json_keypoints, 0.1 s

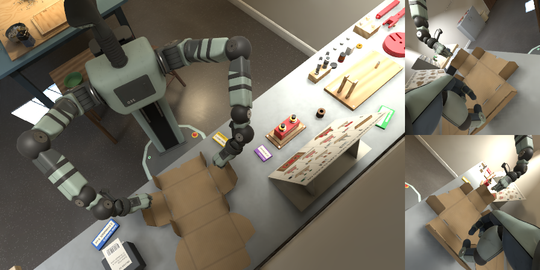R 516 -158 139, 0 -1 -100, -1 100 -1, 7, tips 15 21 91, 16 43 91, 6 37 54, -8 35 47. L 510 184 140, 2 1 -100, -1 100 1, 7, tips 14 -21 91, 16 -44 91, 6 -37 53, -9 -35 48. Base. Camera 903 73 1170, -47 8 -88, 43 89 -15
{"right": {"points": [515.8, -157.7, 258.8, 516.4, -172.0, 138.9, 516.2, -144.9, 138.8], "thumb": [14.5, 20.5, 91.0], "index": [16.1, 43.3, 90.9], "middle": [5.6, 37.1, 53.9], "ring": [-8.2, 35.3, 47.5]}, "left": {"points": [507.2, 182.0, 260.3, 509.5, 197.1, 140.5, 509.9, 170.0, 140.1], "thumb": [13.8, -21.0, 90.8], "index": [15.9, -44.0, 91.3], "middle": [5.6, -37.4, 53.4], "ring": [-8.8, -35.1, 48.3]}, "base": [0.0, 0.0, 0.000]}

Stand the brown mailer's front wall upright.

{"right": {"points": [514.6, -109.9, 261.7, 514.7, -130.2, 141.8, 515.9, -90.8, 141.6], "thumb": [13.5, 14.1, 91.0], "index": [14.0, 59.1, 91.4], "middle": [5.6, 36.2, 59.0], "ring": [-8.2, 34.4, 52.5]}, "left": {"points": [453.7, 150.6, 262.2, 467.2, 179.4, 144.8, 467.5, 139.5, 141.9], "thumb": [13.3, -13.6, 91.4], "index": [13.9, -58.8, 91.8], "middle": [5.6, -36.5, 58.5], "ring": [-8.8, -34.2, 52.9]}, "base": [0.1, 0.0, 0.000]}
